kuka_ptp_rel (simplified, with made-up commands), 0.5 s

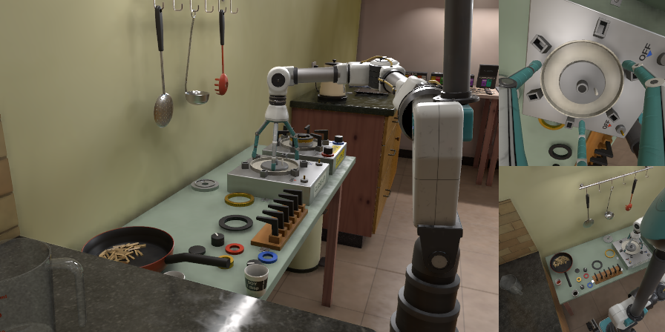R joints 124 75 -120 89 -83 85 31, 522 -457 880, 1 1 -100, -95 31 -1, 169, tips 0 -91 200, 79 45 200, -79 46 200. Torso joints 263. Camera 142 1017 1357, 29 -90 -31, -95 -31 1

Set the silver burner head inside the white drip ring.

PTP_REL {A1 0.22, A2 0.01, A3 0.42, A4 -0.06, A5 0.04, A6 0.63, A7 -0.02}
GRIP(145.2)
SET_thumb({thumb_x 0.0, thumb_y 11.0, thumb_z -0.3})
SET_index({index_x -9.8, index_y -5.3, index_z -0.5})
SET_middle({middle_x 9.7, middle_y -5.1, middle_z -0.5})
